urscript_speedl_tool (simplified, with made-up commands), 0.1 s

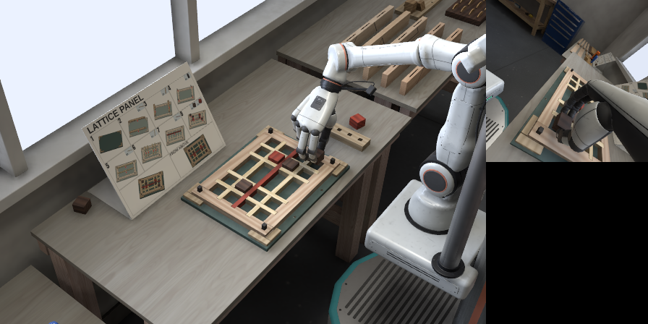R 217 1251 1440, -1 100 0, -63 -1 -78, 34, tips 21 39 177, 34 94 178, 9 95 177, -14 60 80, -31 59 72. Base. Camera 1318, 0 67 74, 100 0 0

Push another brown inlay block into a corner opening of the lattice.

speedl(in_tool([0.025, 0.006, 0.026, 0.00, 0.01, -0.09]), a=5)
rq_move(219)
set_thumb([0.000, 0.000, 0.000])
set_index([0.000, 0.000, 0.000])
set_middle([0.000, 0.000, 0.000])
set_ring([0.000, 0.000, 0.000])
set_little([0.000, 0.000, 0.000])
set_base([0.000, 0.000, 0.00])
